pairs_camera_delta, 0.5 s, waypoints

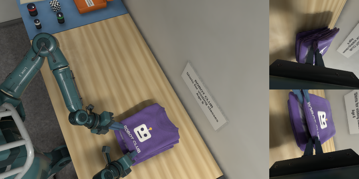R -7 276 1045, 50 -21 84, 64 -56 -52, 8. L -65 167 1092, 75 27 61, 64 -57 -52, 6. Base. Camera 1134, 10 -46 -88

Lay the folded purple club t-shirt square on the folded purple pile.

R: position x=-6 y=+3 z=-1 rotation rx=-0.1 ry=+0.0 rz=+0.0 grip=+1 | L: position x=-7 y=+4 z=+0 grip=-2 | base forward=+0 left=+0 turn_left=+0.0
